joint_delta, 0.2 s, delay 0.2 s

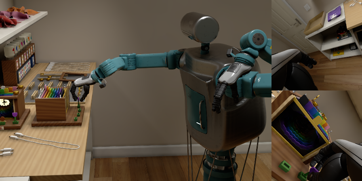R joints 96 37 -79 97 31 -96 72, 662 -255 71, 16 -27 -95, 90 -36 25, 12, tips 15 33 125, 24 61 125, 6 60 126. L joints 92 123 -32 130 104 -91 39, 297 469 246, 0 0 -100, -91 -42 0, 96, tips 15 12 123, 21 -106 124, 4 -106 125. Torso joints 178. Base. Camera 928 1443 638, -30 -91 -30, -95 31 1

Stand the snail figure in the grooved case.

R511503509507510488491499t500500500i500500500m501501500 L501500500500500500500500 B500500500
